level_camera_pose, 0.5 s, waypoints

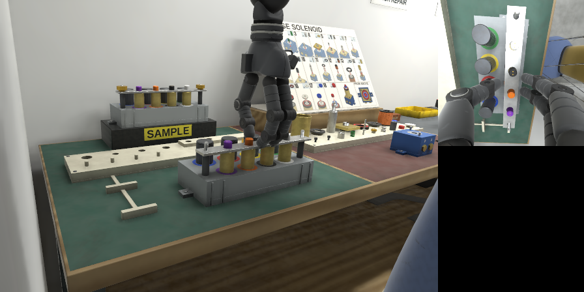R 87 151 613, 0 100 -1, 52 0 -85, 37, tips 0 -31 177, 15 29 178, -15 29 178. Base. Camera 268, 1 28 96, 100 -4 0
R522538403500600499552500415037t500500500i500500500m500500500 B500500500

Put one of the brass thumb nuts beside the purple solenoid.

R525529427500600499567499425037t500501500i500501500
